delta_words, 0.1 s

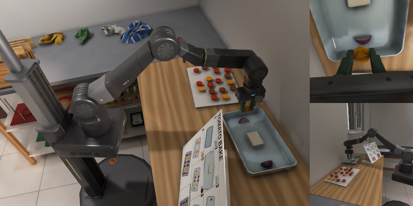R 315 844 751, 0 100 0, -99 0 -12, 31. Base. Camera 938, -9 71 70, 99 13 0

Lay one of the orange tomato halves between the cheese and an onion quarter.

R right 1 down 18 near 38 tipaway 0 close 2 B500500500
